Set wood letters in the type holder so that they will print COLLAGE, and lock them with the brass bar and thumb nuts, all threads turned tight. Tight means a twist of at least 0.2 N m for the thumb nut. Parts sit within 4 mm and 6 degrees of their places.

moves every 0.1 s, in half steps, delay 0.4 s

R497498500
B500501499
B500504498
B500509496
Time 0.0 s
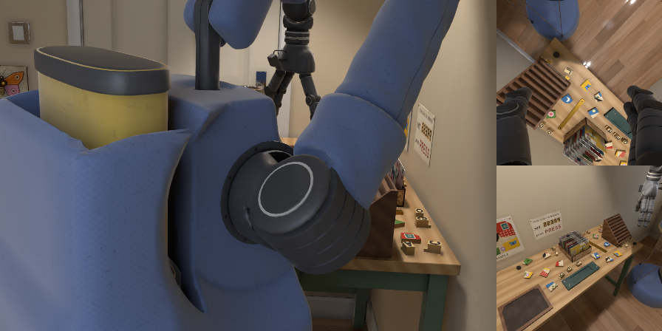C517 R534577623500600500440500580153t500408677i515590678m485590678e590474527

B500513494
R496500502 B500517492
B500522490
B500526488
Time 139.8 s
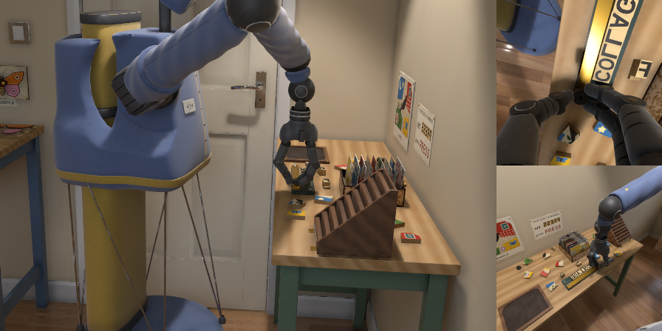C517 R545637692499600499599501512014t500480676i515517677m485517678e508510599

hold
hold
R499498502
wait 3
R500498500500494500500t500507498i500496499m500495499
R500498500500484500500t500502499i500499499m500498499
R501496498500464500500t500499500i500501500m500501500
R501494498500444500500t500498500i500502500m500503500e494500495
R500492500500424500500t500497500i500503500m500504500
R500492503500410500500e493494496
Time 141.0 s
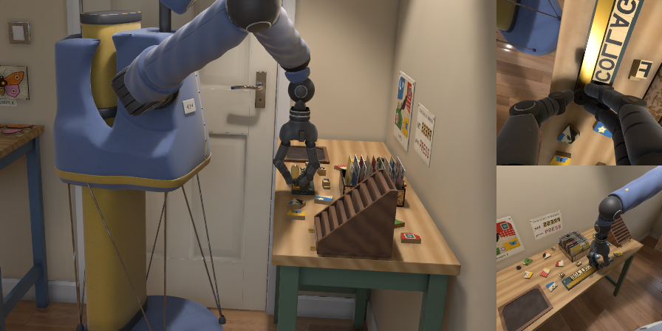C517 R545637692500600499599501514015t500480676i515517677m485517678e508510599

R500492503502404501500m500502500e493494499
R502492501500404500500e493494499
R502494501500402500500e494498498
R500496500500404500500m500502500
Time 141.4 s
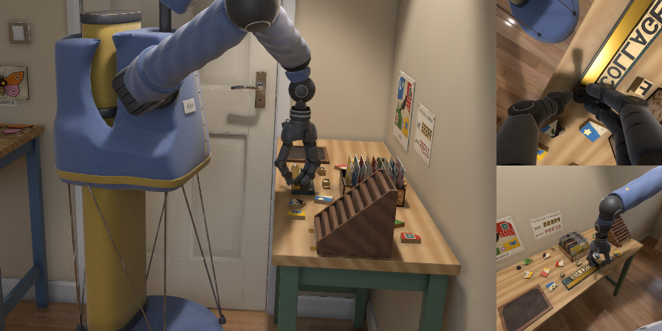C517 R545637691500600499586501551020t500478677i515521678m485519678e507509599

R502496501500404500500i500501500e497500500
R500498503500402500500t500499500
R500498503499404502500e502498501
R500498503500404500500
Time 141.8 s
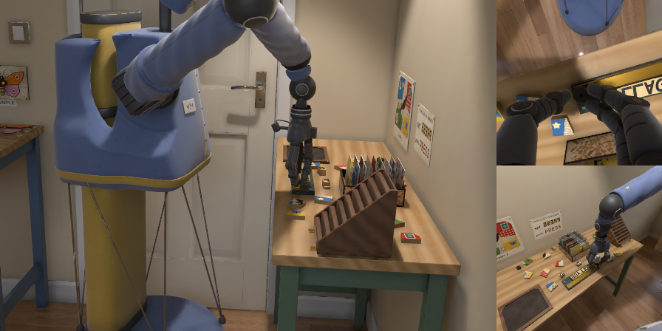C517 R546636691500600500531500595023t500476676i515522678m485521678e506507600

R502498504500402500500e499496502
R500498503500402500500
R501496506500402500500e499494502
R501496506500404500500
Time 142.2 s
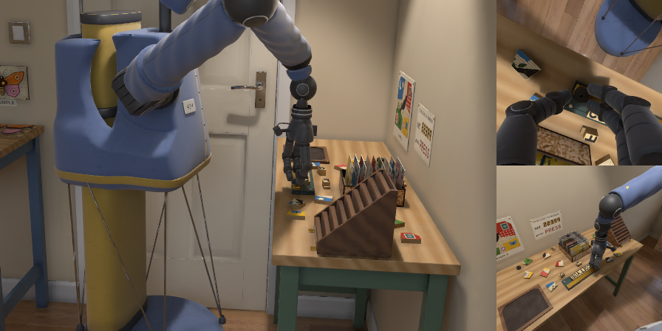C517 R546636691499600500461500592025t500476676i515522678m485523678e506506600

R499498504500404500500e499496502
R499498504500402500500
R499498504500402500500e497498500
R497498503500404500500
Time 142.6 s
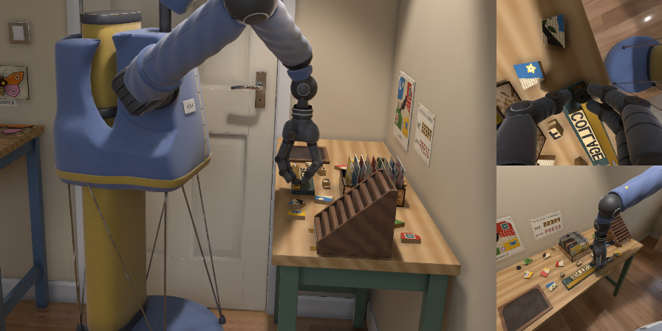C517 R546636691499600500409499542025t500476676i515522678m485523678e506505601

R496498505500404500500e496496499
R496498505502404501500
R497498503502404501500e497498500
R497498503500404500500
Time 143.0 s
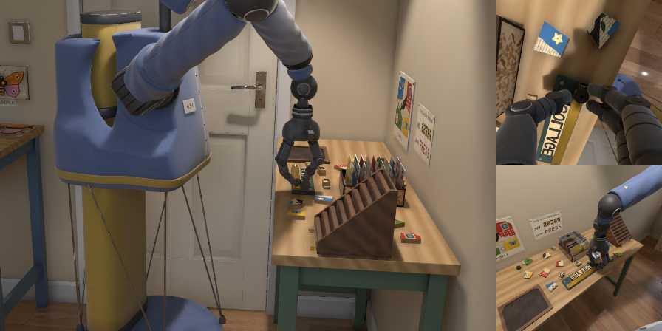C517 R547636692499600499404499471025t500476676i515522678m485523678e506504602

R497496503500404500500e497496500
R497496503500402500500
R497496503500402500500e495498496
R496500502500404500500
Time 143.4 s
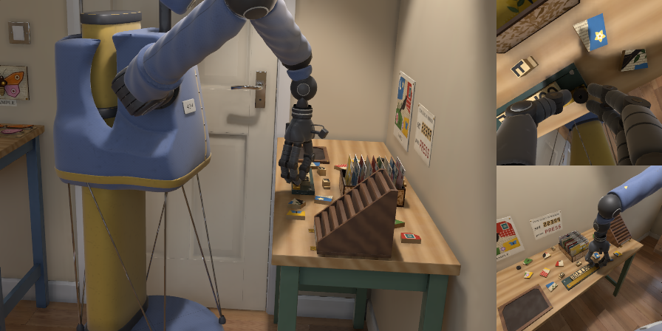C517 R546636692499600500447499415025t500476676i515522678m485523678e506502603

R496502502500404500500e497498497
R496502502502402501500
R497502500502404501500e496500499
R497504500500414500500
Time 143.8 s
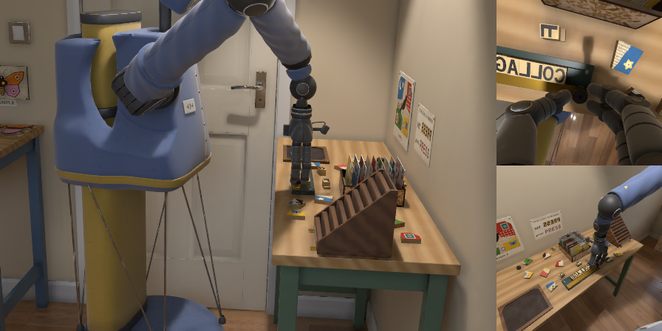C517 R546636692499600499517500401025t500476676i515522678m485523678e506501604

R497502500500432500500
R497502500500456500500
R499500502500482500500
hold
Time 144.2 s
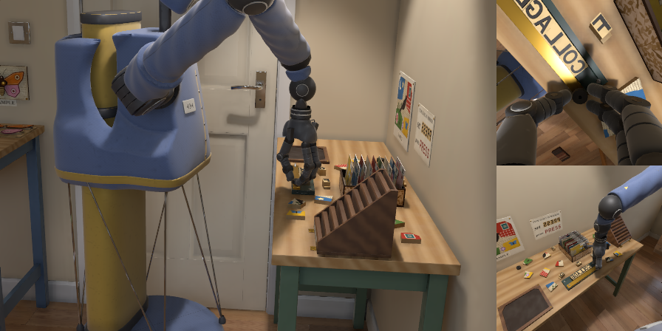C517 R545637692499600500578501437025t500476676i515522678m485523678e506500604

hold
hold
hold
R497498503
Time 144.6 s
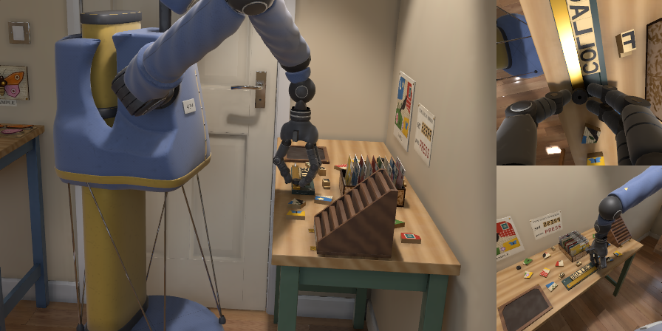C517 R545637692499600500595500468025t500476676i515522678m485523678e506501604

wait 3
R499498502500506500500t500505500i500496500m500496500
R497498503500516500500
R497498503500536500500i500496500m500496500e498502499
R499498504498556499500t500502499i500499500m500499500
R500498503498576499500t500510495i500494497m500493497
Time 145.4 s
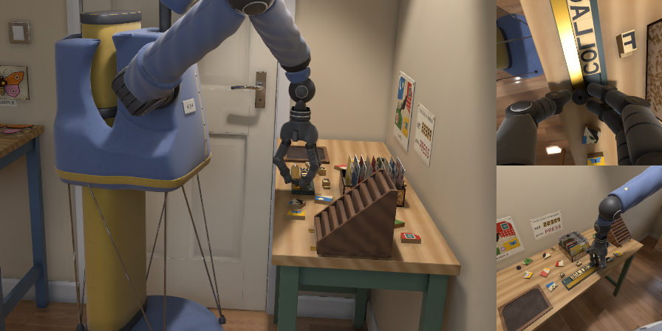C517 R545637692499600500594501467025t500476676i515522678m485523678e506501604

R500498503500590500500t500519491i500487494m500487494e501510493
R500496503500596500500t500521490i500485494m500485494
R502496504498596499500t500523489i500484494m500485494e501506496
R503496503498598499500t500525488i500482493m500483493
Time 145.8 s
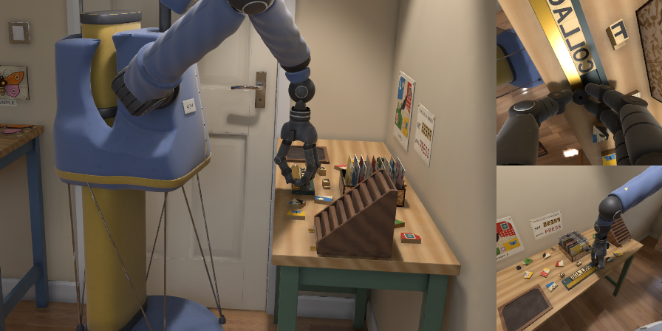C517 R545637692499600500583500445018t500479677i515519678m485519678e506501605

R502494501498598499500t500526488i500481493m500482493e498506493
R503494500500596500500
R503496500500596500500e496506492
R501496498498596499500t500523489i500483493m500484494
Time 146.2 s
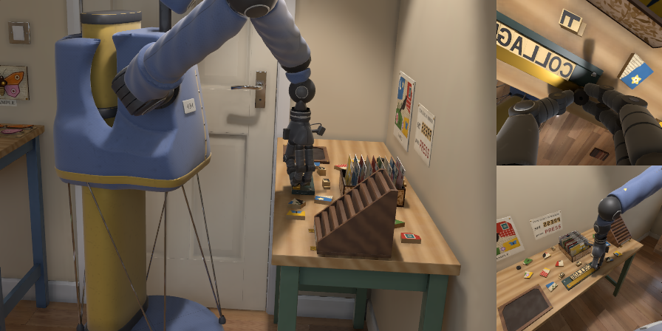C517 R545638692499600500529500404013t500481675i515517676m485516676e507502604

R501496498498596499500t500522490i500484493m500485494
R501496498498598499500t500521491i500485494m500486495e498510490
R501496498500598500500t500520491i500486494m500487495
R500496500500598500500t500519492e496506492
